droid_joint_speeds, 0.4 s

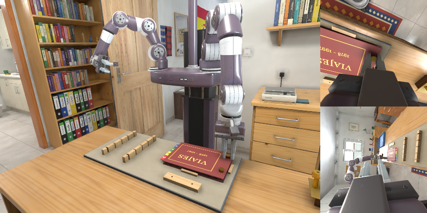R joints 37 18 45 87 -110 -92 100, 412 -203 350, 32 94 -13, 26 -22 -94, 26. L joints 35 44 37 82 -1 18 163, 361 409 40, 0 -1 -100, -30 95 0, 17. Torso joints 780. Base. Camera 960 629 415, -71 -64 -29, -65 75 -6

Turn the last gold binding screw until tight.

[0.00, 0.00, 0.00, 0.00, 0.00, 0.00, 0.00, 0.72, 0.00, 0.01, -0.01, -0.01, -0.01, 0.02, -1.64, 0.87, 0.000, 0.000, 0.000, 0.000]
